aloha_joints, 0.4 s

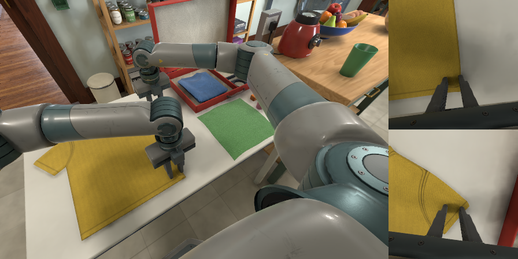R joints 80 36 -84 88 -98 90 -128, 669 -218 15, 0 0 -100, 0 -100 0, 30. L joints 84 -4 -96 111 82 -88 116, 380 -142 14, 0 0 -100, 1 -100 0, 28. Torso joints 627. Base. Camera 120 -45 548, 54 -36 -76, -55 -83 0
[1.466, -0.073, -1.669, 1.939, 1.434, -1.529, 2.028, 0.22, 1.402, 0.620, -1.475, 1.535, -1.713, 1.565, -2.234, 0.24, 0.627, 0.000, 0.000, 0.000]

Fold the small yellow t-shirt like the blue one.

[1.463, -0.056, -1.670, 1.955, 1.432, -1.525, 2.028, 0.14, 1.401, 0.611, -1.475, 1.534, -1.713, 1.564, -2.227, 0.14, 0.626, 0.000, 0.000, 0.000]
